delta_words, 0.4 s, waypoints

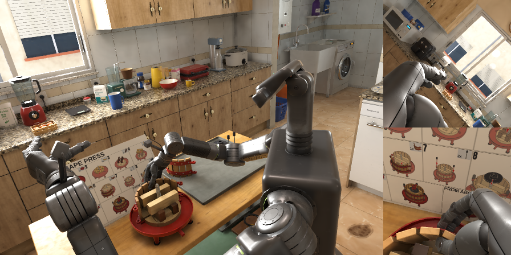R -247 668 926, -29 80 -52, -56 30 77, 10, tips 15 33 124, 23 57 125, 6 59 125, -10 43 56, -22 42 50. L -345 269 573, 1 -2 100, 99 16 0, 96, tips 15 12 123, 21 -106 124, 4 -106 125, -13 -107 122, -28 -104 102. Base. Camera 1622, -4 41 91, 100 10 0

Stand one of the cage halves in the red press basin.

R down 1 tipaway 0 open 19t500490500i500512500m500510500r500498504l500499503 L right 0 tipaway 0 B500500500
